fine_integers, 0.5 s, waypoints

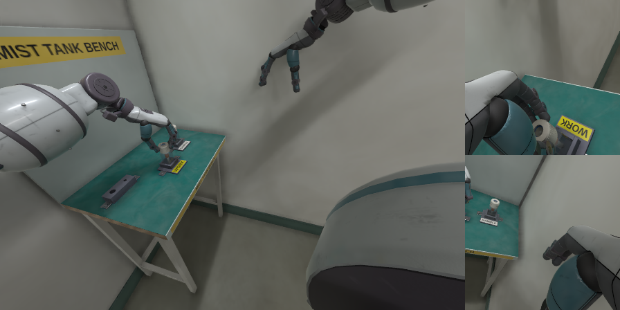R 517 -658 1105, 0 0 -100, 100 0 0, 119, tips 21 -14 152, 30 130 154, 6 130 155. L 775 -267 906, 1 -1 -100, 15 99 -1, 30, tips 22 -34 153, 33 -84 154, 9 -85 154. Base. Camera 232 -65 1252, 52 -60 -61, -75 -66 0
51692,-65768,110496,22206,22202,-20,11900,2126,-1357,15191,2995,12957,15361,573,13025,15452,77513,-26658,90579,2425,31208,-96,3029,2208,-3379,15269,3338,-8361,15395,851,-8534,15431,0,0,0

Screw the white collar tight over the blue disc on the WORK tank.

51716,-65816,110424,22212,22212,-6,11900,2125,-1353,15192,2996,12954,15362,572,13023,15453,77568,-26645,90451,7588,30468,-119,3181,2210,-3278,15266,3362,-8472,15406,857,-8638,15435,5,2,0
